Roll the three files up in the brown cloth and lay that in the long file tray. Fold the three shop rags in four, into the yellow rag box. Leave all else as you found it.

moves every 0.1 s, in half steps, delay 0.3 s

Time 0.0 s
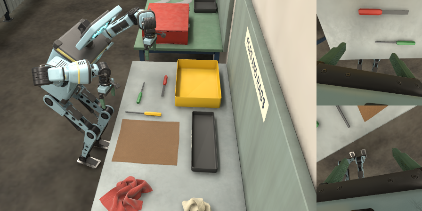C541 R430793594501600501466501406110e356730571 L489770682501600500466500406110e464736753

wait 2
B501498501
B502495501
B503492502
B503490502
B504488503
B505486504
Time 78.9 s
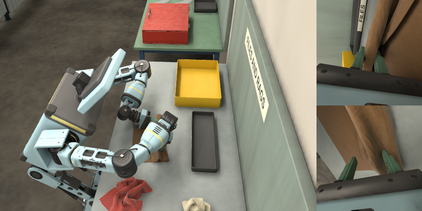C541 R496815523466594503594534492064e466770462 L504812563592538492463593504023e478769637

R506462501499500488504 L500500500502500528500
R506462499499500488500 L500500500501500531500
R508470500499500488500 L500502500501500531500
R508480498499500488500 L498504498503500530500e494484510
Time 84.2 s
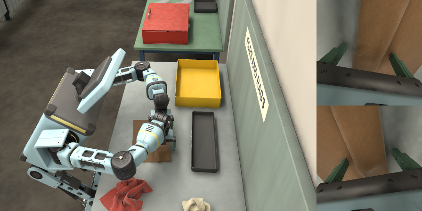C541 R507821524500600500600500504110e465770459 L505820563500600500400500496107e479770636

R515500501 L515500501
R516500500500500500496 L517500502500500500496
R515500501e502492508 L515500503
R513500501500500500496 L515500501500500500496
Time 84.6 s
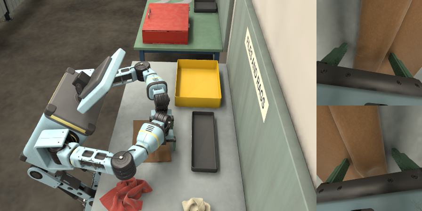C541 R508821524500600500600500504106e466770460 L506821563500600500400500496103e479770636

R513500501 L512500499e501492494
R513500501500500500496 L512500499500500500496
R511500502 L512500499
R508502500500500500496 L510500500500500500496
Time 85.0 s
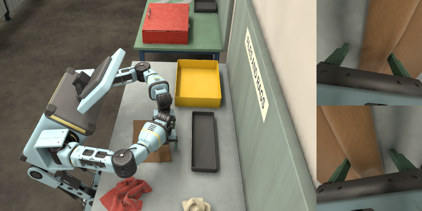C541 R511821525500600500600500504098e466769462 L509821564500600500400500496095e479770635

R508500500 L508500500
R508500500500500498496 L506500501500500498496
R506500501 L506500501
R504500499500500500496 L506500501500500500496
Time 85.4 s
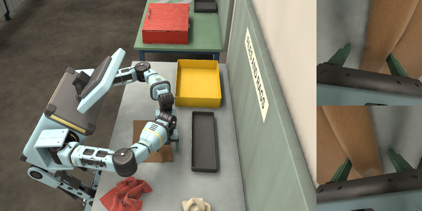C541 R513821525500600500600500504090e467770463 L512821564500600500400500496087e479770634

L504500501
R500500500500500500496 L502500500500500500496
hold
R500500500500500500496 L500500500500500500496
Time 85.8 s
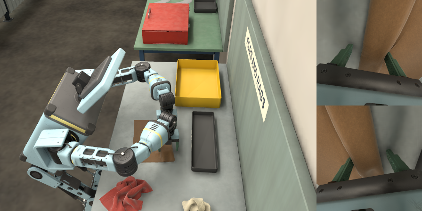C541 R514821525500600500600500504082e467770464 L513821564500600500400500496079e479770633

hold
R500500500500500500496 L502500502500500500496
hold
R500500500500500500496 L500500500500500500496
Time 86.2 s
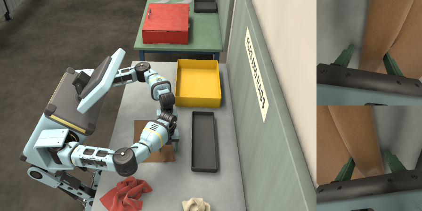C541 R514821525501600500600499504074e467770464 L513821564500600500400500496071e479770633

hold
R500500500500500500496 L500500500500500500496
hold
R500500500500500500496 L500500500500500500496
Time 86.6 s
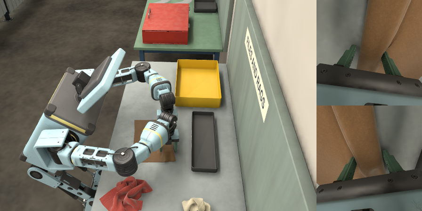C541 R514821525501600500600499504066e467770464 L513821564500600500400500496063e479770633

hold
R500500500500500500496 L500500500500500500496
hold
R500500500500500500496 L500500500500500500496
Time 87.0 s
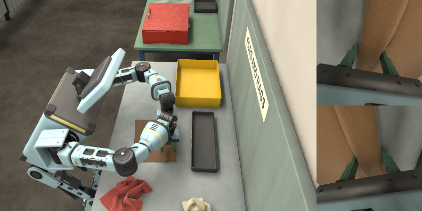C541 R514821525501600500600500504058e467770464 L513821564500600500400500496055e479770633

hold
R500500500500500500496 L500500500500500500496
hold
R500502500500498500496 L502500500500500500496
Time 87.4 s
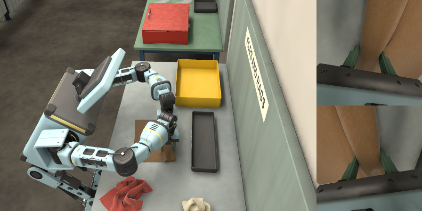C541 R514821525500600500600500504052e467770464 L513821564500600500400500496048e479770633

hold
R500502500500500500496 L500500500500500500497
hold
L500500500500500500496
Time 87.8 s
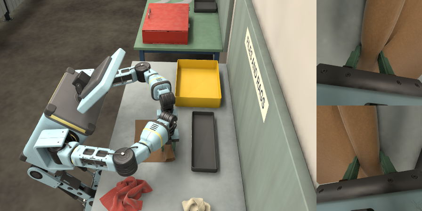C541 R514821525500600500600500505049e467770464 L513821564500600500400500496041e479770633

hold
hold
hold
R500502500500500500510 L502500500500498500510
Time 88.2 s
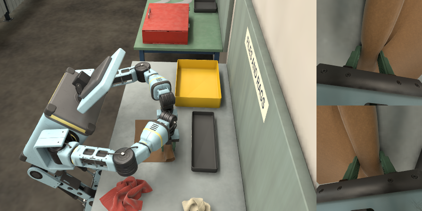C541 R514821525500600500600500504048e467770464 L513821564500600500400500496041e479770633

R500502500500500500503 L500500500500498500504
R500500500500500500507 L500500500500500500503
L498500500
hold
hold
